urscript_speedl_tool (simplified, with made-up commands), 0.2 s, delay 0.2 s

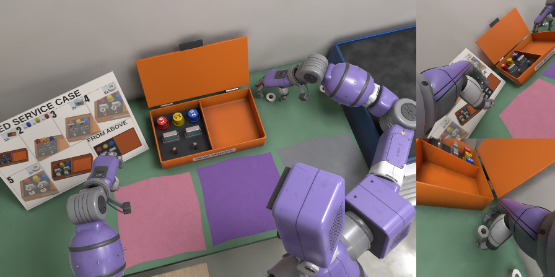R 182 1276 735, 0 100 0, -93 0 36, 49, tips 15 15 124, 24 79 126, 7 79 125, -10 40 66. L -273 1097 391, 0 98 17, -1 17 -98, 37, tips 15 -20 124, 21 -73 126, 4 -73 125, -12 -73 121. Base. Camera 1300, -2 91 41, 100 3 0

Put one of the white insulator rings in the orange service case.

right: speedl(in_tool([0.000, 0.000, 0.000, 0.00, 0.00, 0.00]), a=5)
right: rq_move(140)
right: set_thumb([0.000, 0.023, 0.000])
right: set_index([0.000, -0.020, 0.000])
right: set_middle([0.000, -0.020, 0.000])
right: set_ring([0.000, 0.000, 0.000])
left: speedl(in_tool([0.000, 0.000, 0.000, 0.00, 0.00, 0.00]), a=5)
left: rq_move(156)
left: set_thumb([0.000, 0.000, 0.000])
left: set_index([0.000, 0.000, 0.000])
left: set_middle([0.000, 0.000, 0.000])
left: set_ring([0.000, 0.000, 0.000])
set_base([0.000, 0.000, 0.00])
